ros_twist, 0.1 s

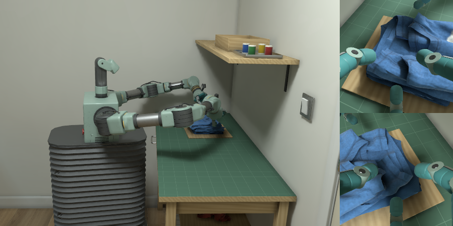R 671 -7 116, 41 73 -55, 62 -66 -42, 51, tips 0 -34 147, 29 17 147, -29 17 146. L 671 163 120, 19 -82 -55, -78 -46 42, 56, tips 0 36 146, 32 -18 147, -32 -18 147. Base. Camera -7 -1765 672, 21 94 -28, 98 -22 3

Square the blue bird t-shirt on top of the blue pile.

right_twist: {linear: {x: 0.034, y: 0.050, z: -0.006}, angular: {x: 0.00, y: 0.00, z: 0.00}}
right_gripper: {position: 0.052}
right_thumb: {thumb_x: 0.000, thumb_y: 0.000, thumb_z: 0.000}
right_index: {index_x: 0.000, index_y: 0.000, index_z: 0.000}
right_middle: {middle_x: 0.000, middle_y: 0.000, middle_z: 0.000}
left_twist: {linear: {x: 0.004, y: -0.052, z: -0.007}, angular: {x: -0.03, y: 0.01, z: -0.09}}
left_gripper: {position: 0.056}
left_thumb: {thumb_x: 0.000, thumb_y: 0.000, thumb_z: 0.000}
left_index: {index_x: 0.000, index_y: 0.000, index_z: 0.000}
left_middle: {middle_x: 0.000, middle_y: 0.000, middle_z: 0.000}
cmd_vel: {linear: {x: 0.000, y: 0.000}, angular: {z: 0.00}}
